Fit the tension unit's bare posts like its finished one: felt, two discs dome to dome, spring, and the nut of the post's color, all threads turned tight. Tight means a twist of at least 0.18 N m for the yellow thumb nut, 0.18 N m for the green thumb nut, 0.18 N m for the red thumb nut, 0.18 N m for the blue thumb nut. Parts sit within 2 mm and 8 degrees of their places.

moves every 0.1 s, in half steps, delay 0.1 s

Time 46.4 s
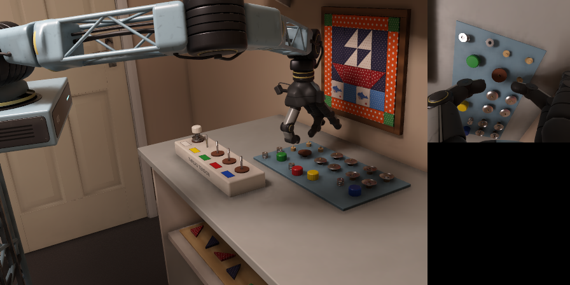C520 R558620567499600500575500566047t500463658i530625657m500534660r470625657e500522471

R500506500
R500502500
hold
hold
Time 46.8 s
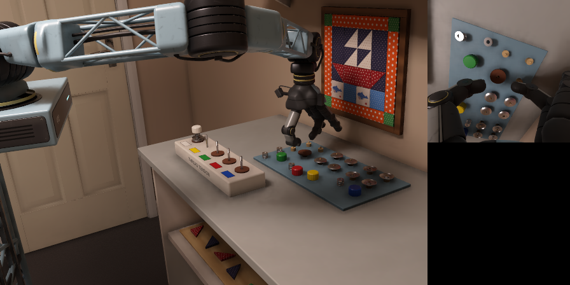C520 R558621567500600500575500566047t500463658i530625657m500534660r470625657e500522471

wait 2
R500516500e499512498
R500530500e501520502
R500536500e500522500
R500526500e500514500
R497518499e503512501
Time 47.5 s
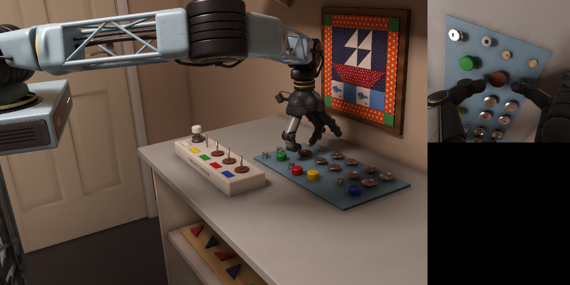C520 R558627567500600500575500566047t500463658i530625657m500534660r470625657e500526472

R500514500
R500508500
R498508501
hold
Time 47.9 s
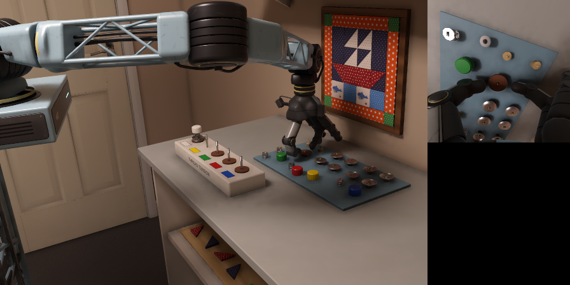C520 R558630567500600500575500566047t500463658i530625657m500534660r470625657e500528472

R500500500
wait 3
Rt500503500m500497500
Rt500504500m500496500
Rt500504500m500495500
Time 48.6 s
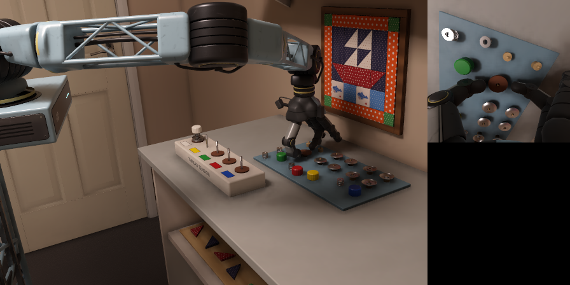C520 R558630567500600500575500566044t500465658i530625657m500532660r470625657e500528472

Rm500495500
Rt500504500m500495500
Rt500506500m500495500
Rm500495500
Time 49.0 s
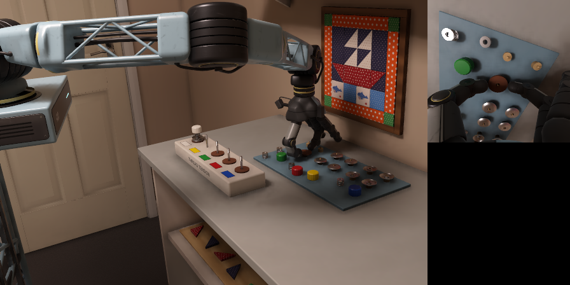C520 R558630567500600500575500566034t500469658i530625657m500527660r470625657e500528472

Rm500495500
Rt500499499m500498499
Rt500501498i500497502m500495497r500497502
R500500500i500494505m500495497r500494505
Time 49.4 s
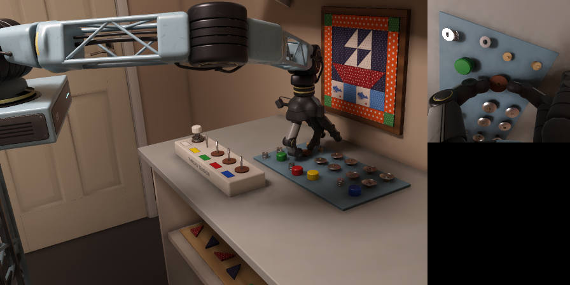C520 R558629567500600500575500566031t500470658i530624658m500525660r470624658e500527472

R500496500t500503499i500493506m500495498r500493506
R500492500t500504499i500492506m500495499r500492506
R500488500i500492506m500494498r500492506
R499476498t500505498i500492506m500493498r500492506
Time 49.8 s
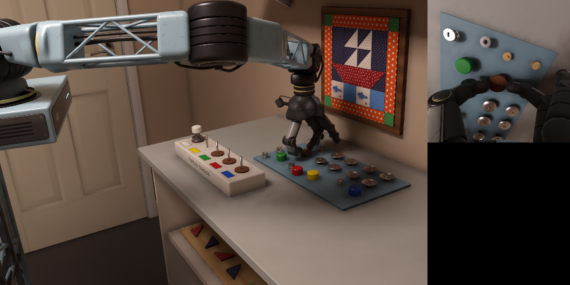C520 R558628567500600500575500566030t500470658i530615665m500524660r470615665e500526472

R497458499t500506498i500492505m500492497r500492505
R480438503500502500500i500492505r500492505e495464487
R450426507500504500500i500492505m500491497r500492505e491454476
R419428512500506500500i500492505r500492505e487446471
